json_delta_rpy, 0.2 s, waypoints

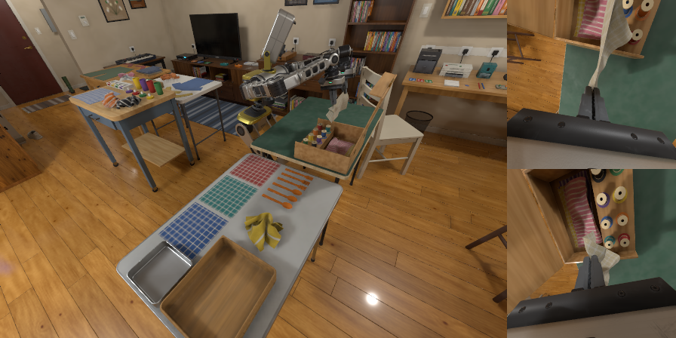R 521 -73 259, 25 1 -97, -97 -5 -25, 2. L 512 99 258, 24 -7 -97, -97 -5 -24, 2. Base. Camera 899 -1179 728, -52 57 -63, 78 63 -7

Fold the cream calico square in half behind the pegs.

{"right": {"position": {"x": 11.4, "y": -32.5, "z": -0.3}, "rotation": {"roll": 0.0, "pitch": -2.0, "yaw": 0.0}, "grip": 0.05}, "left": {"position": {"x": 11.2, "y": -31.0, "z": -0.1}, "rotation": {"roll": -0.7, "pitch": -1.8, "yaw": 0.2}, "grip": 0.04}}
